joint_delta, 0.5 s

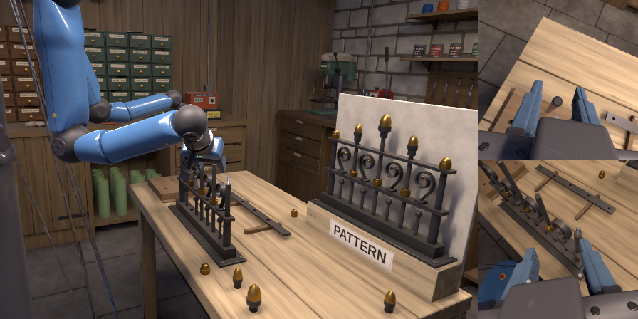R joints 44 -6 116 53 -106 -77, 413 -296 301, 48 60 -64, 78 -63 0, 54. L joints 14 13 89 -1 -57 1, 655 362 258, 68 18 -71, 26 -97 0, 40. Torso joints 831. Base. Camera 28 -1182 573, 45 85 -25, 89 -46 3

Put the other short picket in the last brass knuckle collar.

L500500500500500500460 B500500500
